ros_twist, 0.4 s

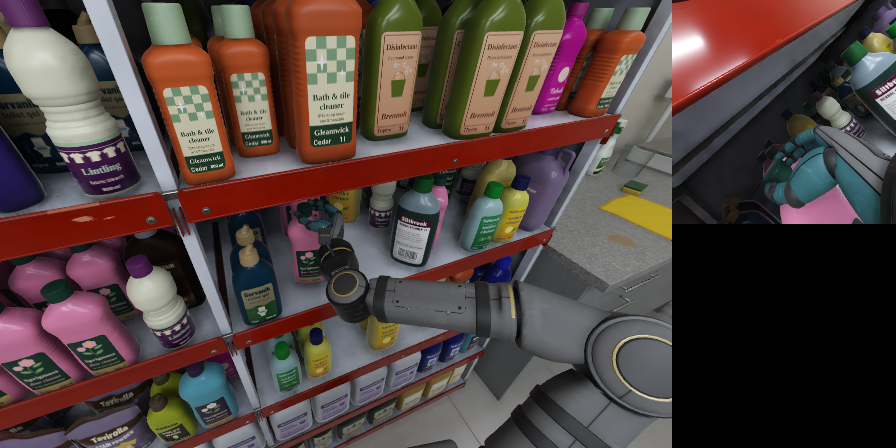R 507 130 1253, 72 69 7, 69 -72 -2, 25, tips 11 21 104, 20 57 105, 5 58 105. Base. Head -9 37. Camera 26 145 1573, 79 -13 -60, -16 -99 0

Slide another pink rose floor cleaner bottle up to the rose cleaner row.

twist: {linear: {x: 0.066, y: -0.016, z: 0.001}, angular: {x: 0.00, y: 0.01, z: 0.26}}
gripper: {position: 0.010}
thumb: {thumb_x: 0.000, thumb_y: 0.000, thumb_z: 0.000}
index: {index_x: 0.000, index_y: 0.000, index_z: 0.000}
middle: {middle_x: 0.000, middle_y: 0.000, middle_z: 0.000}
cmd_vel: {linear: {x: 0.000, y: 0.000}, angular: {z: 0.000}}
head: {pan: 0.00, tilt: 0.00}
